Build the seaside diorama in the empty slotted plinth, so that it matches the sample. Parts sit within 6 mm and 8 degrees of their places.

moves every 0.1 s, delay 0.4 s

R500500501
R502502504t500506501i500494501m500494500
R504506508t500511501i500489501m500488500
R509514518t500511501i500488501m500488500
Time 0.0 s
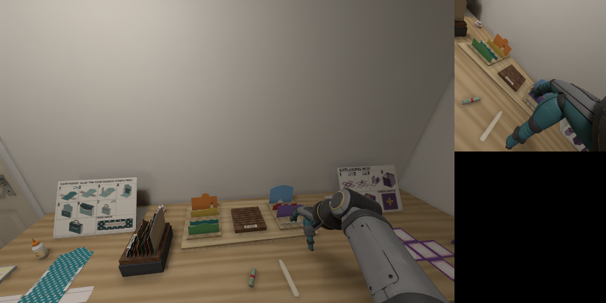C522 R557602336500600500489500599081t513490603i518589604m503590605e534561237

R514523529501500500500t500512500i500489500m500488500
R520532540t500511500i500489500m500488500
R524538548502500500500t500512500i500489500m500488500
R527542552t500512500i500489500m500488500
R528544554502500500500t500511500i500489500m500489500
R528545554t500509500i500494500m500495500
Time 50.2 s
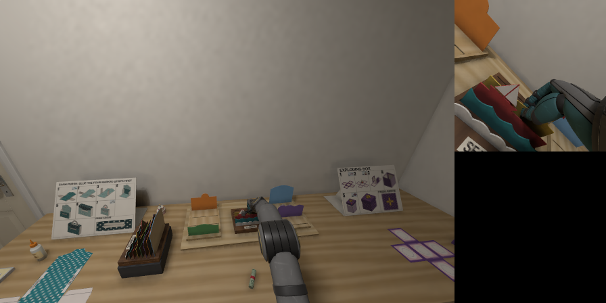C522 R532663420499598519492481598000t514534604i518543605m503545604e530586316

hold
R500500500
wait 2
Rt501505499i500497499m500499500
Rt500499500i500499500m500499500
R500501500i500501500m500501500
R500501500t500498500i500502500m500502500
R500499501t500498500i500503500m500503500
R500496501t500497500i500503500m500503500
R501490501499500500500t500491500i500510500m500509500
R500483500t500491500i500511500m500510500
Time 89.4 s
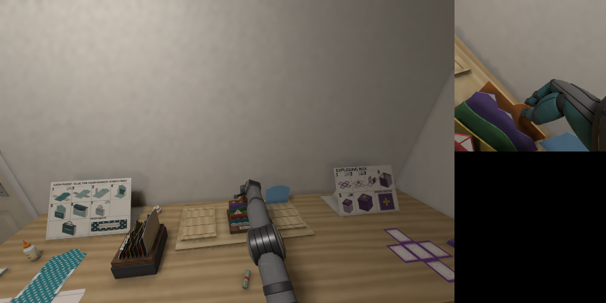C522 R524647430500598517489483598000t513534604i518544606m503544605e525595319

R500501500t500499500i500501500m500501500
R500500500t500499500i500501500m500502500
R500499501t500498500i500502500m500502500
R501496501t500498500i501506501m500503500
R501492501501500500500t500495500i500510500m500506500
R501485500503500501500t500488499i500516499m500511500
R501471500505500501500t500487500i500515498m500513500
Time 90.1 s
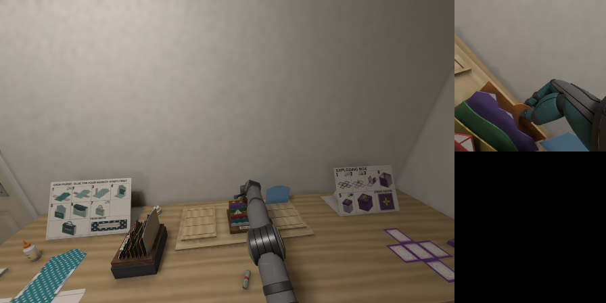C522 R523647430500598518489483598001t513531604i518543606m503546605e525595319

R500457499507500502500t500491500i500511499
R500443499508500501500
R500435499510499502500
R500430501511499502500
R500430503512499502500
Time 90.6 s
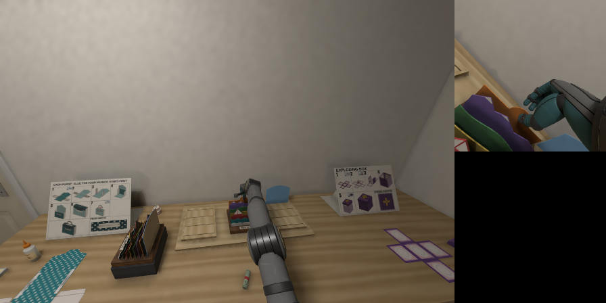C522 R524642431499598521489479597026t513520604i518559605m503558605e526592318

R498435507512500502500
R497444510512500502500
R495463515511500502500
R494484519510500502500
R492510523508500501500
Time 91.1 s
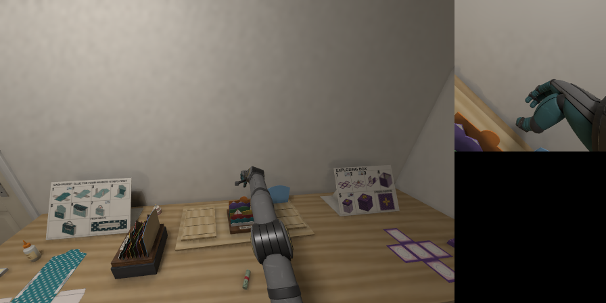C522 R523616432497594534489466593032t513517604i518562605m503561605e527584313

R492531526506500501500
R492550524
R494561520
R496563514
R498560509
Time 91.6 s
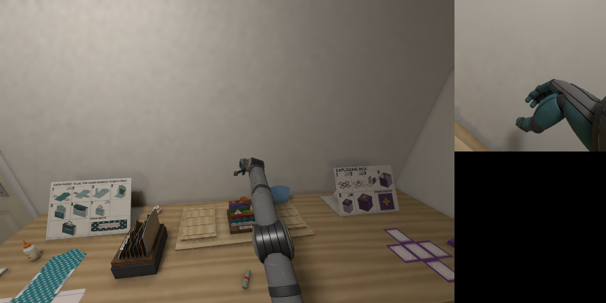C522 R521607438495589546490453588032t513517604i518562605m503561605e528590317

R499547504
R500534502
R500518500
hold
hold
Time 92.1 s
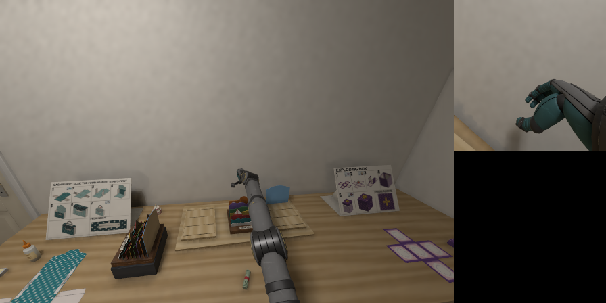C522 R519631445495588548490452587032t513517604i518562605m503561605e528601322

hold
hold
B500497500
B500488500
B500475500
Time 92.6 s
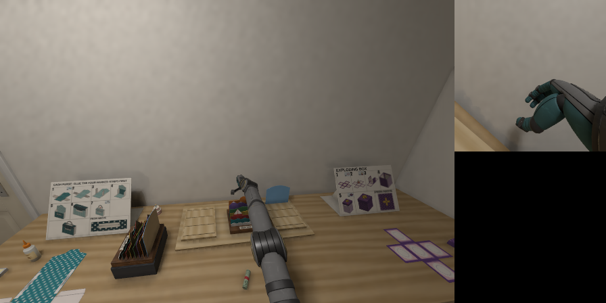C522 R519636445494587548490451587032t513517604i518562605m503561605e528602322

B500461499
B500450499
R502500500 B500441499
B501435499
B501432499
B500432499
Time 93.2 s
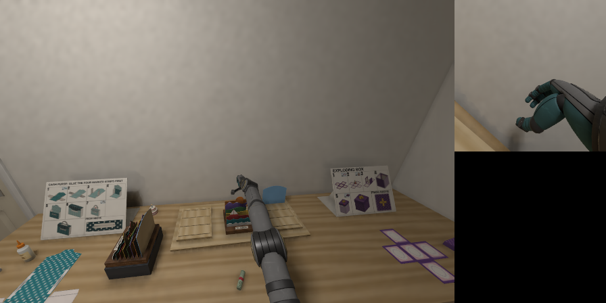C522 R528640446494587548489451587032t513517604i518562605m503561605e542606324

B500435499
B500441499
B500449500
B500460500
B500474500
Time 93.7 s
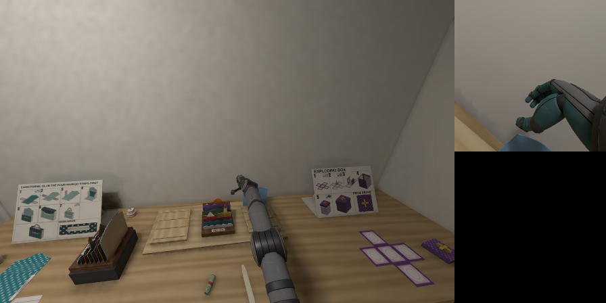C523 R526639446494587548489452587032t513517604i518562605m503561605e540605323

B500488500
hold
hold
hold
hold
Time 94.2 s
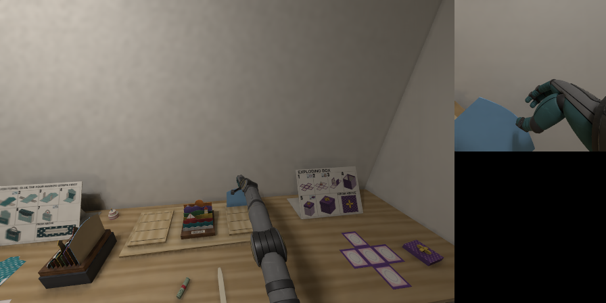C522 R519635449493587548488451587032t513517604i518562605m503561605e531601326

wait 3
R500503501
R500507503
R499511505
R499511505
R500509504500499500500
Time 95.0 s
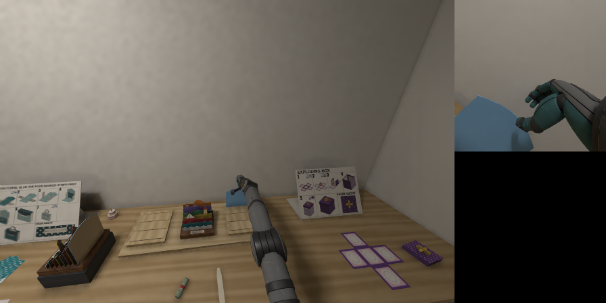C522 R518635449494587548488451587032t513517604i518562605m503561605e530601326

hold
hold
hold
hold
R501504499t500503500i500498500m501498500
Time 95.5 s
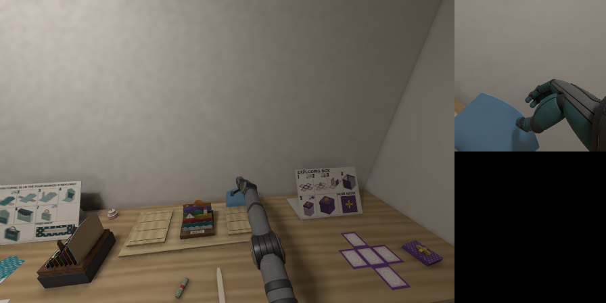C522 R518639450493587548488452587032t513517604i518562605m503561605e531607327

R501509497t500505500i500496500m501496500
R501514496i500496500
R500515495t500504500i500496500m500496500
R500511496t500503500i500496500m500496500
Rt500503500i500496500
Rt500503500i500496500m500496500
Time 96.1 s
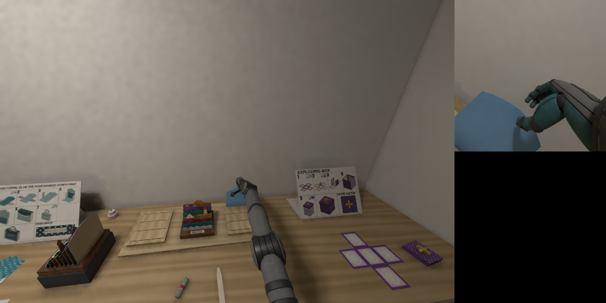C522 R518641450493587548488451587026t513520604i518559605m504559605e531606327

Rt500503500i500496500m500496500
Rt500503500i500495500
Rt500504500i500495500m500496500
Rt500504500i500495500m500496500
Rt500504500i500495500m500496500
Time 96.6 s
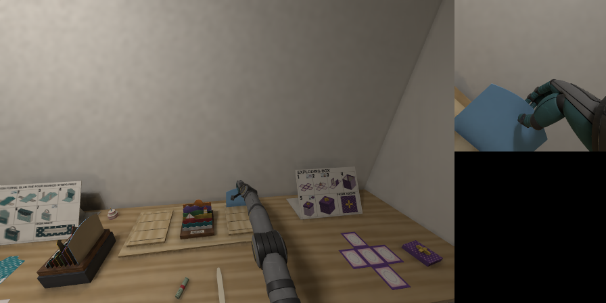C522 R518645449493587548488451587016t513525604i518553605m504553605e532604327

R500499500t500504500i500495500m500496500
Rt500504500i500495500m500496500
Rt500504500m500496500
Rt499500500i499498499
Rt500505498i499495498m500500499
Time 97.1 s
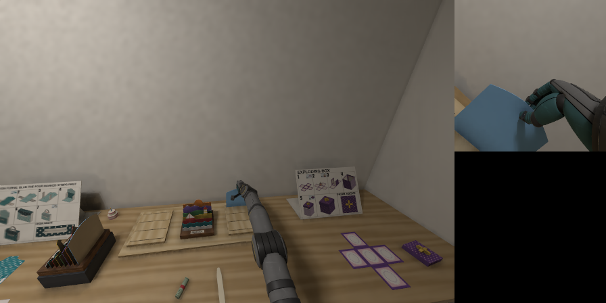C522 R518645449493587548488452587004t513530604i518546606m504548605e532604327

Rt501510496i499493497m500499499
Rt502513495i499492497m500499499
Rm500498499
Rt501511496i499491497m500497499
hold
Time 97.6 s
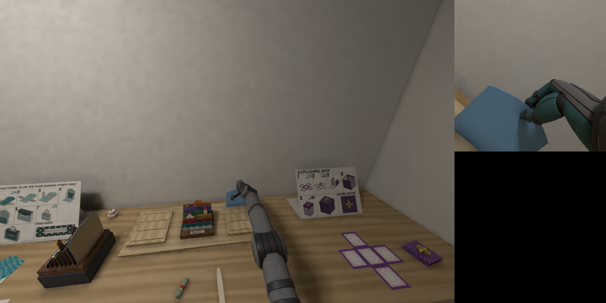C522 R518645449493588548488452587000t513532604i518543605m504545605e531604327

hold
Ri499494498
Rt502511496m500498499
hold
Ri500493497
hold
Ri500495498
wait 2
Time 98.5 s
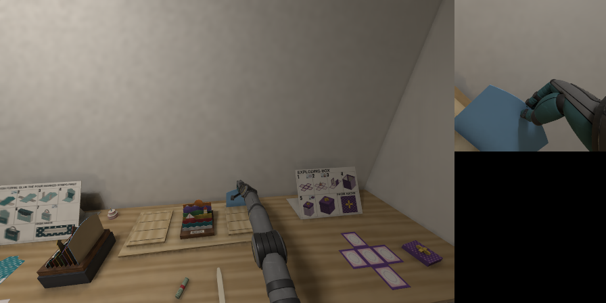C522 R518644449493588548488452587000t513532604i517544606m503544605e531604327

hold
R501496500
R501491500
R501483500
R500477500
R500477500
R500482500
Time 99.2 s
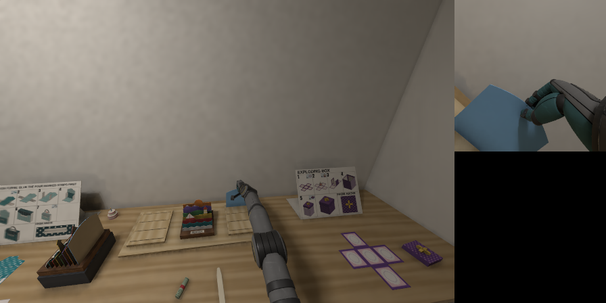C522 R518644449493588548488452587000t513533604i518544606m503544605e531604327

R500489500
R501494500
hold
hold
hold
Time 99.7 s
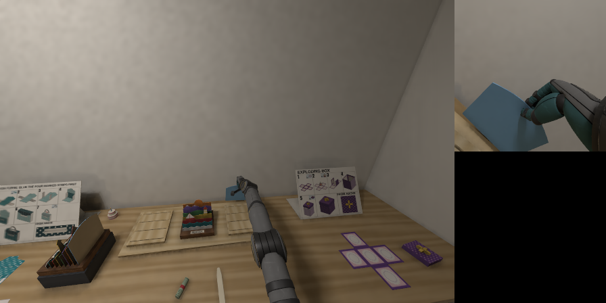C522 R518637449493587548488452587000t513534604i518544606m503544605e531602326

Rt501509497
hold
hold
hold
R503499500 B500502500
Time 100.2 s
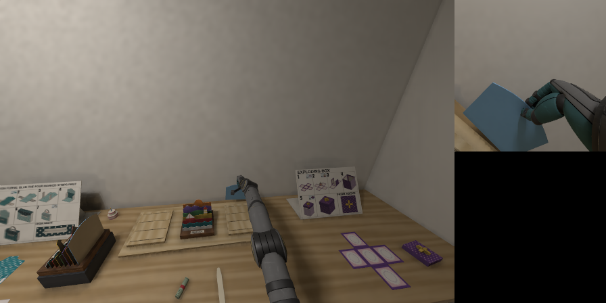C522 R518636449493587548488452587000t513534604i518544606m503544605e531602326

R506499500 B500505500
R509499500 B500508500
R512499501 B500510500
R515500501 B500512500
R517500502 B500514500
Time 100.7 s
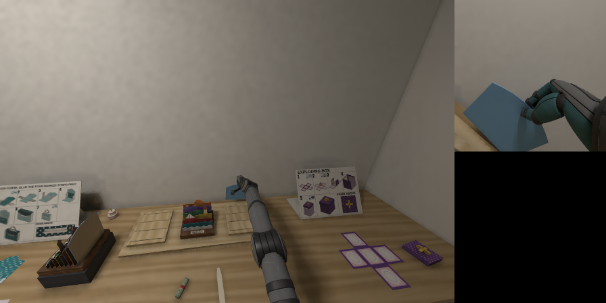C522 R518636449493587548488452587000t513534604i518544606m503544605e530602326

R519500502 B500516500
R519499502 B500516500
R521500502 B500516500
R521499502 B500516500
R521499502 B500516500
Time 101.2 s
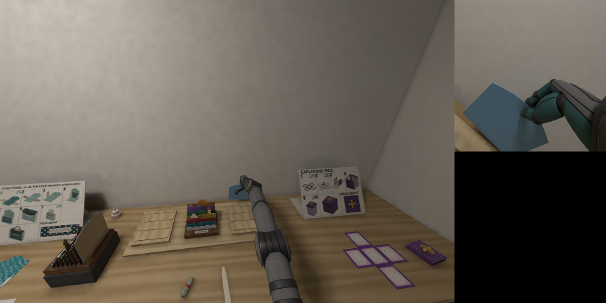C523 R522640446494587548489452587000t513534604i518544606m503544605e530607323

R518499502 B500515500
R518500502 B500513500
R515500501 B500511499
R513500501 B500508500
R509499501 B500506500
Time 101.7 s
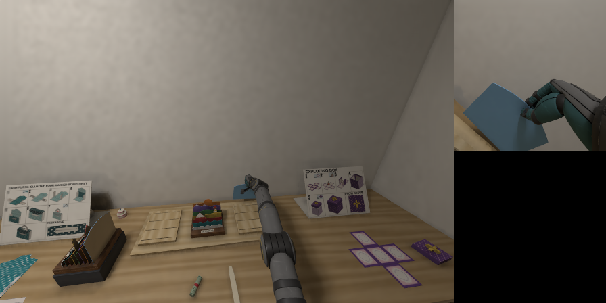C522 R530638448494587548489452587000t513534604i518544606m503544605e535608325

R506499500
hold
hold
R501499500
hold
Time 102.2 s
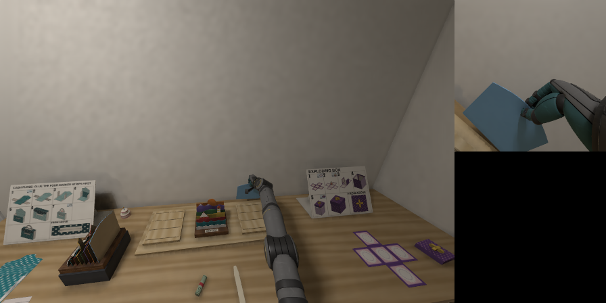C522 R536637448494588548489452587000t513534604i518544606m503544605e539612325

hold
hold
hold
R501499494499500500500
R499498486497500500500
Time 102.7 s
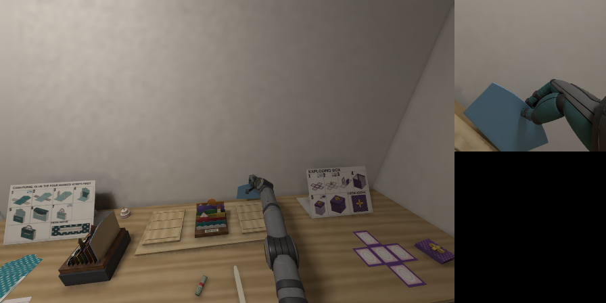C522 R536637448494587548489452587000t513534604i518544606m503544605e539611325

R489497474495499499500
R474496465492498498500
R456496464490497498500
R441496469489497498500
R432496478488497498500
R427496485488498498500
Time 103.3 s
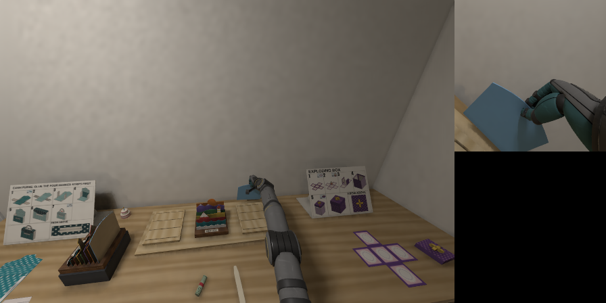C522 R534637442494589545489455589000t513534604i518544606m503544605e538597320

R425495488489498498500
R424496490491498498500
R423496490493498499500
R425498490496499499500
R432501491
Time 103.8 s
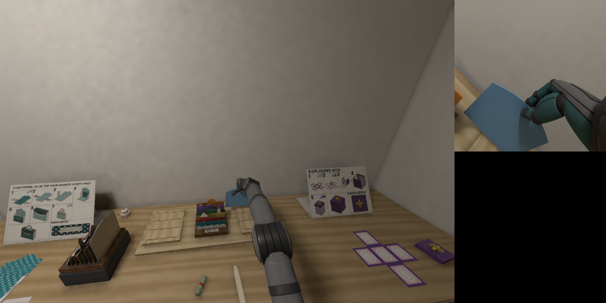C522 R511636433495595532484468593000t513534604i518544606m503544605e522591316

R443505492
R461509494
R478512496
R491510498
R498506500
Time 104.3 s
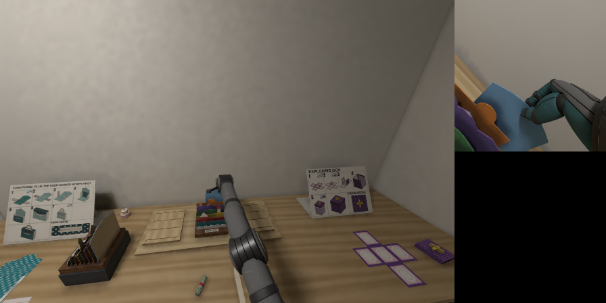C523 R483639429496597524482475595000t513534604i518544606m503544605e511606318

hold
hold
hold
hold
hold
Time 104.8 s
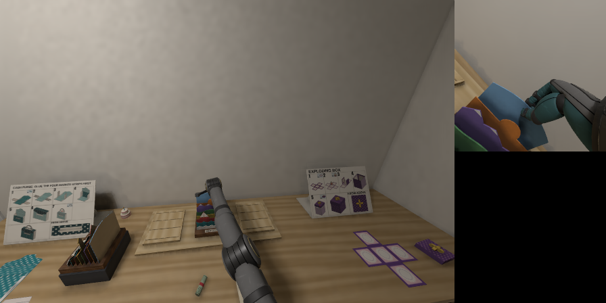C523 R475643428496597525482475595000t513534604i518544606m503544605e510610318

hold
hold
R501498500
hold
hold
R502499500
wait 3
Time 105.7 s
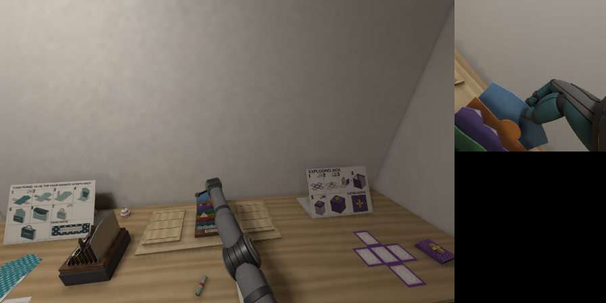C523 R475642428496597525482475595000t513534604i518544606m503544605e510610318

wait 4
R500500498
hold
hold
R500501499
R501502499
R501503500
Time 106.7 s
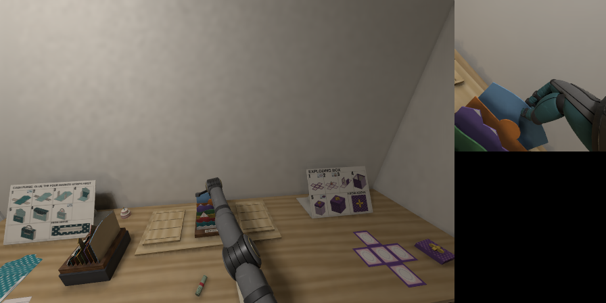C523 R475642428496597525482475595000t513534604i518544606m503544605e509609318

R501504500
R501505500
R501506500
R501506500
R501506500
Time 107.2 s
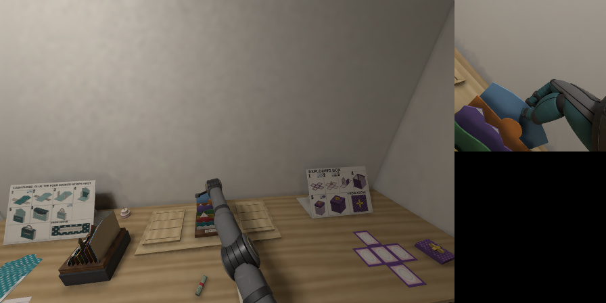C523 R475643428496597525482475595000t513534604i518544606m503544605e509608317

hold
hold
R501501500
hold
R501500500
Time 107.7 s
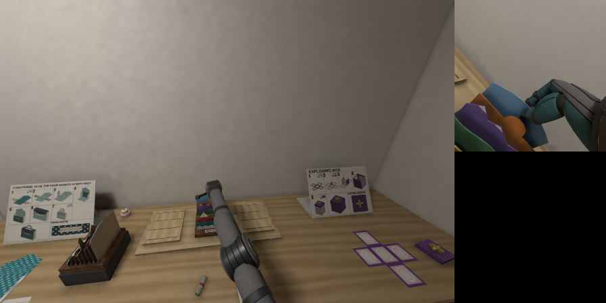C523 R475646428496597525482475595000t513534604i518544606m503544605e508608317

hold
Rt501507498i500496499m500498499
Rt500502500i500499500m500499500
R501500500t500499500i500501500m500501500
Rt500499500i500502500
Rt500498500m500502500
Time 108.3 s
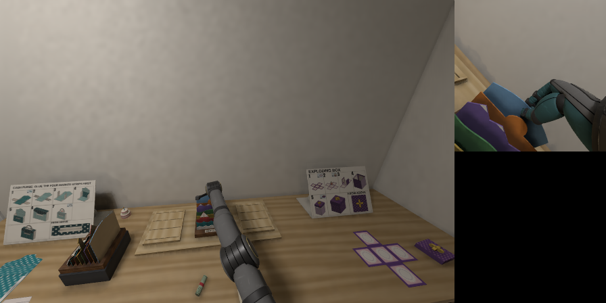C523 R475646428496597525482475595000t513534604i518545606m503544605e508608317

R501499501t500498500i500503500m500503500
R501497501t500494500i500507500m500506500
R501492501t500488500i500512499m500512500
R501487500t500483500i500516499m500515500
R502476498t500483500i500516499m500514500
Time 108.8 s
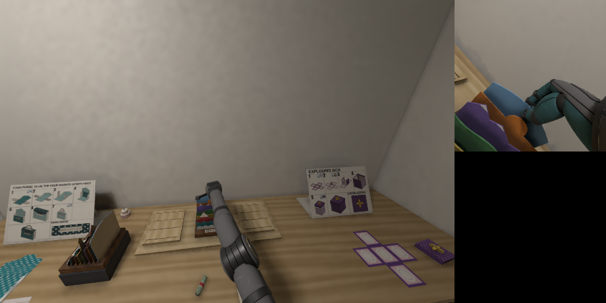C523 R475647428496597525482475595003t513532604i518547606m503546605e508609317

R503466494t500489500m500511500
R507459486
R511458477
R516461467e491436460
R520465457e495435452
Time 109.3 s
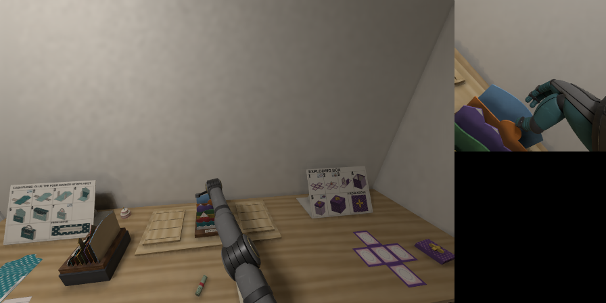C523 R475641428496597525482475595040t513513604i518566605m503564605e509608317

R522470453
R522474453
R519481461
R514486472
R509492483
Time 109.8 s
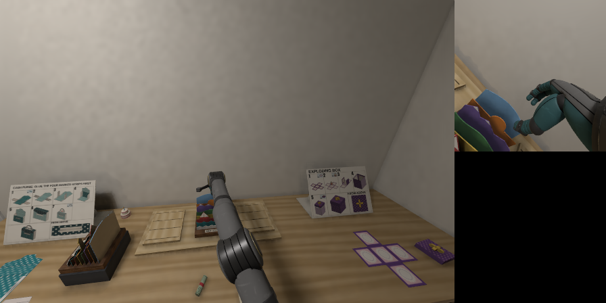C523 R481626415496597525482474595045t513511604i518568605m503568605e507585303

hold
R502498497499500500500
hold
hold
hold
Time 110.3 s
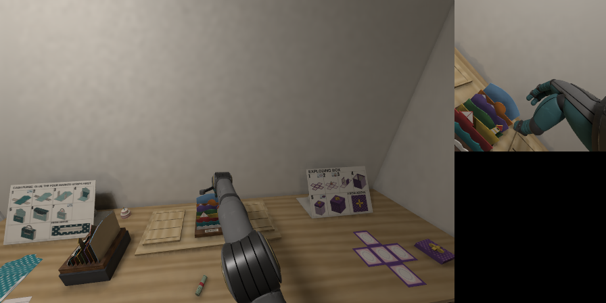C523 R486620404496597525482475595045t513511604i518568605m503568605e510574292

R501500500
hold
hold
hold
hold
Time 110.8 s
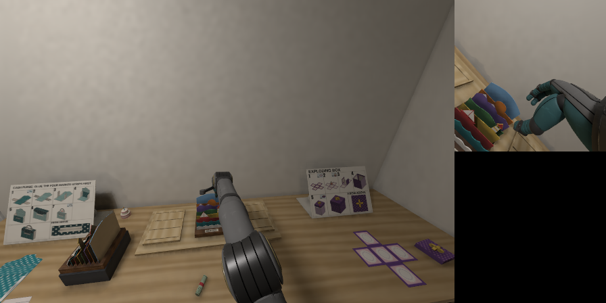C523 R486620404496597524482475595045t513511604i518568605m503568605e510574292

hold
hold
hold
hold
hold
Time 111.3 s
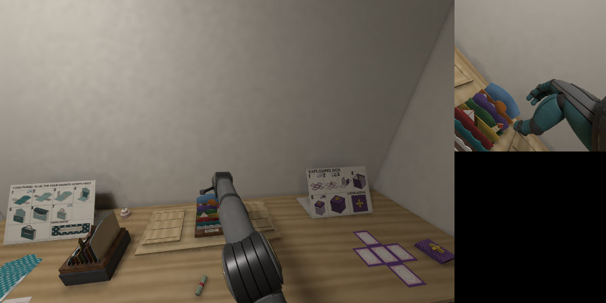C523 R486620404496597524482475595045t513511604i518568605m503568605e510574292

done
